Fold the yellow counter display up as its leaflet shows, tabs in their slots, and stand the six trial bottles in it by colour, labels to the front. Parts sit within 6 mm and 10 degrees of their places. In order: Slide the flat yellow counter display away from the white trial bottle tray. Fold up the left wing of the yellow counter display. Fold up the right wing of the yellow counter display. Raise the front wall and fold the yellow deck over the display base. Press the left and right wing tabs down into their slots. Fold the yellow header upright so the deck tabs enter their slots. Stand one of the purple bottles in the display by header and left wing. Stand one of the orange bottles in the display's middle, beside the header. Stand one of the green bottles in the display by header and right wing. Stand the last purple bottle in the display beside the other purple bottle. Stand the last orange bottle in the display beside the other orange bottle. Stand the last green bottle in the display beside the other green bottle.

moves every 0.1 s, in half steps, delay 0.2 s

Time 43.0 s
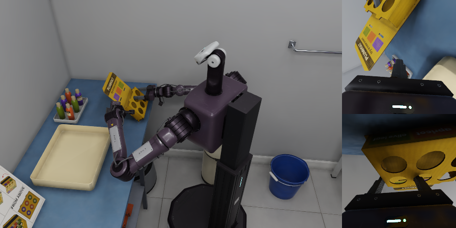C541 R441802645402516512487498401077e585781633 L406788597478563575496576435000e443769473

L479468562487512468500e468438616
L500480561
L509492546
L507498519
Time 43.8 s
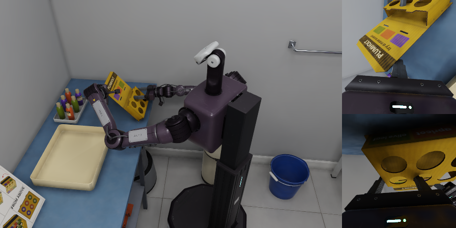C541 R441802645402517514486497401077e585781633 L403782612496571571505571430000e436758500

L503500501
R494502494500496493500 L500504500
R481510495500496477500 L491512501
R472516496498496466500 L485520502
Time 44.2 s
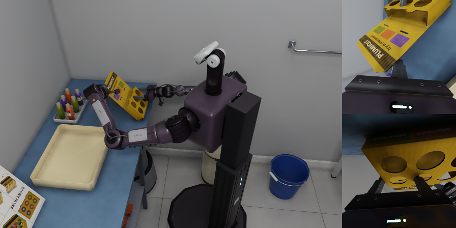C541 R441803646403519514486497401077e584781633 L403783612496571571505571430000e436758501

R470520497496496463500 L485524502
R475524497497496460500 L487528501
R476526496497498460500 L487532501
R476530496498498462500 L488536503
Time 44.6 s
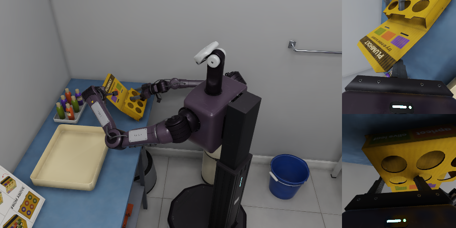C541 R435807646411544511486498401077e573776636 L399788613496571571506571430000e437759501

R479532496498498462500 L492538502
R483534496498498462500 L495538503
R485534495496498463500 L497540502
R488538496496498463500 L499540503
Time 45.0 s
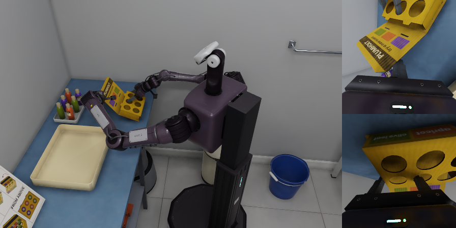C541 R430813647428568510486499401077e556770636 L396796613496571571506571430000e438761502

R490540495496498463500 L504540502
R494534494498498471500 L516524500
R499524494499498487500 L536492497
R500514493 L547472497
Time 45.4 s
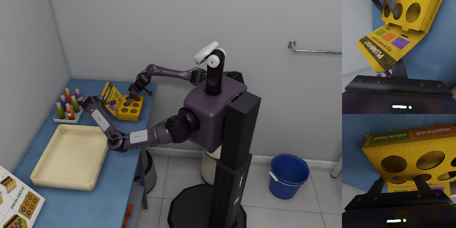C541 R427819647449586507486500401077e538761630 L396804613496571571505571430000e439764501

R503512493500498500500 L550472497
L546478498
L541482498e501502490
L537486499e499500491
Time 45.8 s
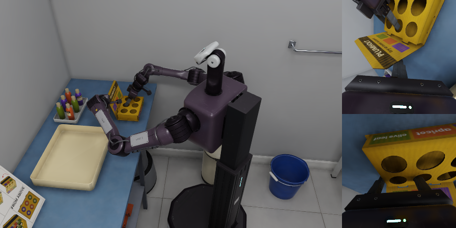C541 R427819647449586506486499401077e536760629 L406799612496571570505571429000e440766497

L532490499
L528494499
L524494501
L521494504
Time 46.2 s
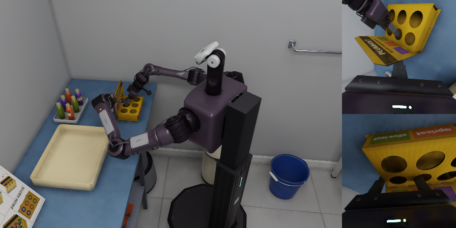C541 R427819647449586505487499401077e536760629 L412797611495571570505571429000e440767494

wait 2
R501514497
hold
L500490481500500500540
L484480439500500500540
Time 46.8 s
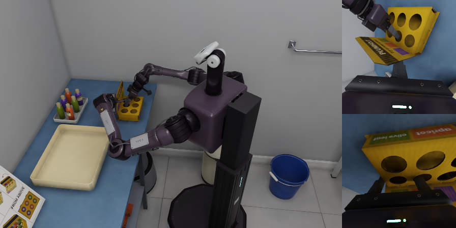C541 R427819647449586505488498401077e536760629 L413797610495571570505570429000e440767494

L467478400497498502540
L462488385493496507540
R500498504 L462496385490494511534
R494474513496500500500 L462498385486494511500
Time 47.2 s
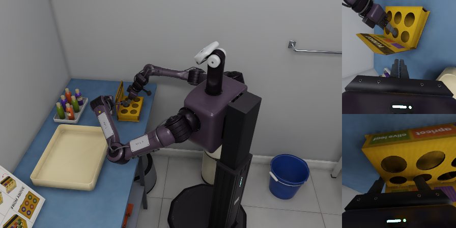C541 R427820647449586507487501401077e536760629 L409793595494572569505569428018e440765479

R488462522 L471498403486494508500
R488476522498500501500 L484496435493496507500
R489492521498502501500 L492498456493498504500
R489498523 L491500463493498504500
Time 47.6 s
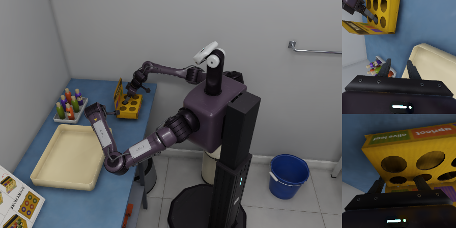C541 R423815651449586505487498401077e532755628 L401793571485577562504563422044e442760464

R489498523500502500500 L490500464495498503500
R486492527501504502500 L490498461495498503500
R489498521 L488498453493496504500e505478474
R497518507 L480500430490494506500
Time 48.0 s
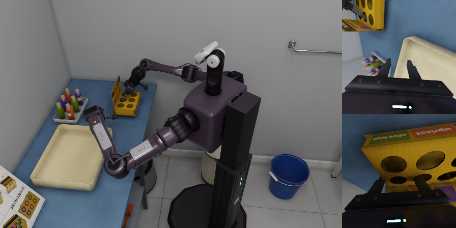C541 R420815656449586506485498401077e523747621 L398793564482579559503560420044e443756459

R505538497501500497500e505534497 L475500410487492510500
R511526503e515540509 L470500397484490512500
Re508518505 L468500386481488511500
L465500381481486514500
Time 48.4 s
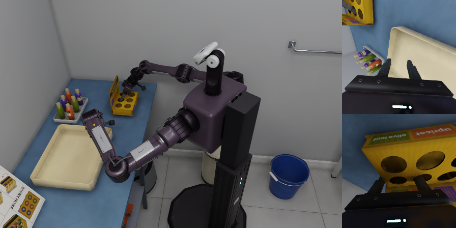C541 R417819658449586506485498401077e521748617 L393794547475582551504553415044e447746446

L465502381481484514500
L466500380481482514500
L466498380482480516500
L469498381483478518500
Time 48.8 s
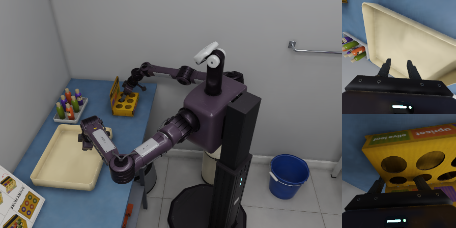C541 R418820658449586507485499401077e521749617 L384794521461586534510541409044e456724436

R508502498498502501523 L470496382484474519500
L482496422488482515500
L496498470
hold
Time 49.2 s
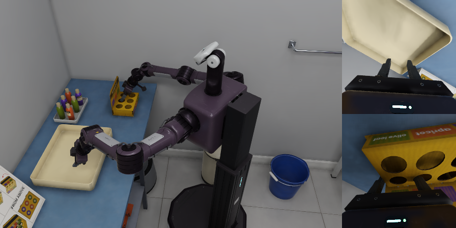C541 R418820659449586507484499401077e521749617 L377794494445582514521530407044e464710433

hold
hold
hold
hold
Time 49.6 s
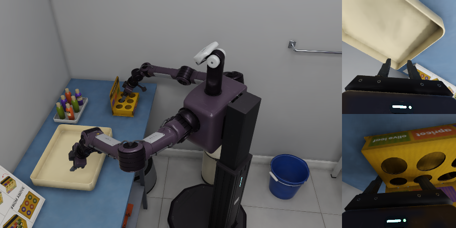C541 R418821659449586507484498401100e521749617 L377794494445582514521530407044e464710433

hold
hold
hold
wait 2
L506496501
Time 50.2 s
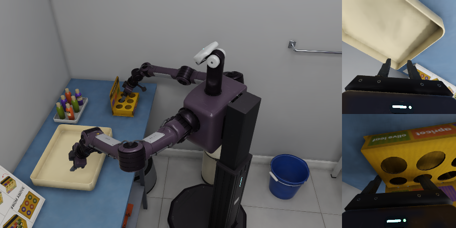C541 R418820659449586507484498401100e521749617 L377794493445582514521530407044e465710433

hold
R508496498
hold
L503498501
hold
R512486500501500502460e513520511
R523470500501500502460e538538531 L504498500
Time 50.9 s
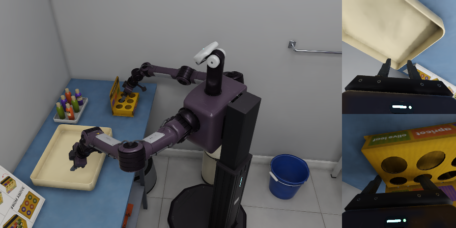C541 R418820659449586507484498401100e521749617 L377794494445582514521530407044e464710433

R535464495501500502460e547536539
R538464493e543522535
R536464494499498503460
R547468497500498504471
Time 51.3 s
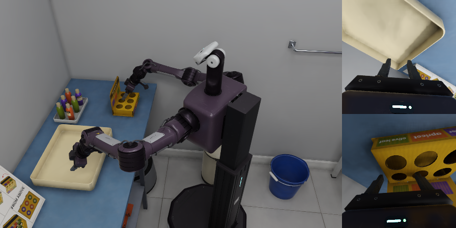C541 R425812658448585508484499401066e531758625 L377794494445582514521530407044e465710433

R571476497502500503500
R589482500505500504500e586544534
R604490502505500504500e597540532
R617498499504502502500
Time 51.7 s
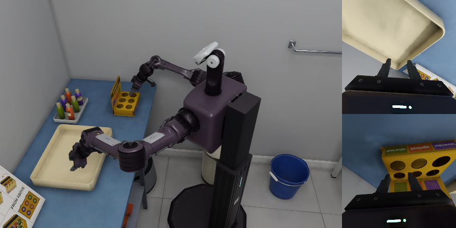C541 R438808658446583510484502401044e547767633 L377794494445582514521530407044e465710433

R621504499503502501500
R622508500503502498500
R621510503502502496500e604506509
R621512503501504494500e612484514
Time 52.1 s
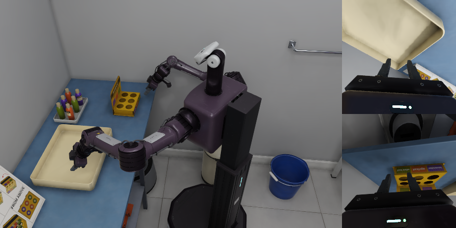C541 R467809658446583514482505402044e572775637 L377794494445582514521530407044e464710433

R623516502501504494500e613476508
R623518502501504494500
R623518502503504493500
R621518503503504493500
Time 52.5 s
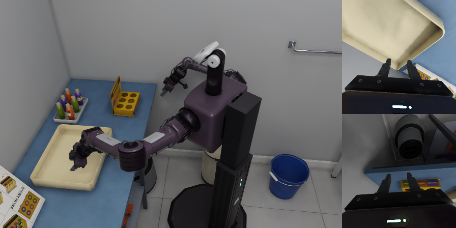C541 R491812658449584517480508402044e598771638 L377794494445582514521530407044e464710433

R620520501502504492500
R618520501502504492500
R602516501500504493500
R580512500500502493500
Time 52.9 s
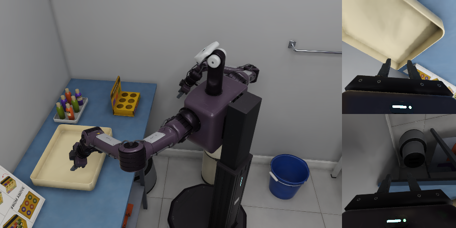C541 R518817658455587521477511403044e623753634 L377794494445582514521530407044e464710433

R572512498501500494500e506338499
R581514498501502494500
R604514502502504492500
R622516500501504490500
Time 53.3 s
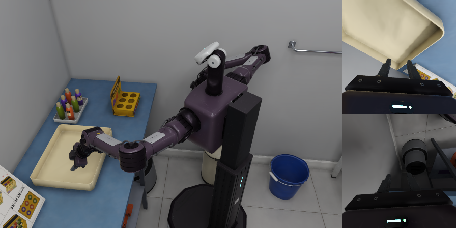C541 R538820658461589522476513404044e627718633 L377794494445582514522530407044e464711433

R627518500500504488500
R624520499502504487500
R622518500502504487500
R624518499501504486500
